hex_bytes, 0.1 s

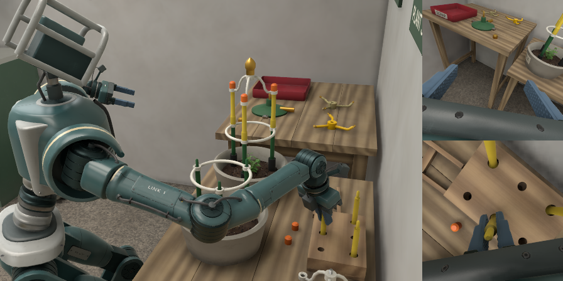R 288 681 935, 30 94 19, 56 0 -83, 13. L -328 511 1515, 92 35 18, 16 9 -98, 110. Base. Camera 776, -2 42 91, 100 4 0

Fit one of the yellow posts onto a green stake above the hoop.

83A802766800800800FFF800800800800800800000800800800
